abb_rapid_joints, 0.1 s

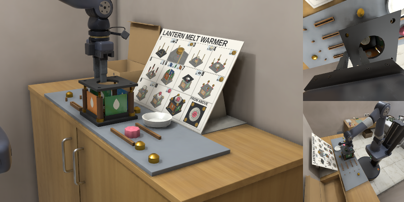R joints -3 27 88 0 66 4, 487 25 132, -1 -1 -100, -1 -100 1, 34. Torso joints 530. Base. Camera -37 -1075 414, 53 80 -29, 84 -55 1
MoveAbsJ [-3.4,26.6,88.2,-0.4,65.6,4.1], vmax, fine, tool0;
g_MoveTo 33.7;
Set_torso [530.0];
Set_base [0.0,0.0,0.0];

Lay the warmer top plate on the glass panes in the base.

MoveAbsJ [-3.6,27.1,88.8,-0.7,64.5,4.3], vmax, fine, tool0;
g_MoveTo 22.3;
Set_base [0.1,0.0,0.0];
